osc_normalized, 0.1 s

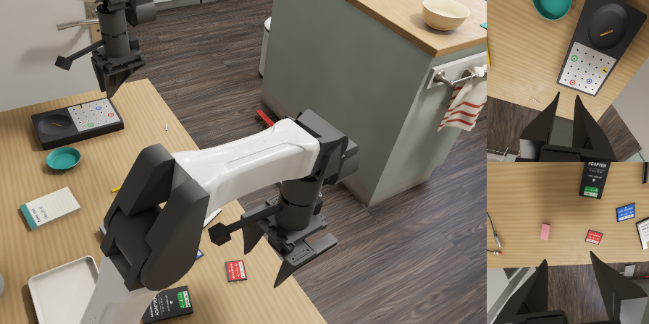R 398 -293 118, -6 -3 -100, 0 100 -3, 75. L 396 294 107, 3 -1 -100, -5 100 -2, 28. Camera 85 -563 736, 48 54 -69, 79 -60 9

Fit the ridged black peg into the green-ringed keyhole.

[0.000, 0.000, 0.000, 0.000, 0.000, 0.000, -1.00, -0.059, 0.089, -0.042, -0.001, 0.026, 0.071, 0.40]
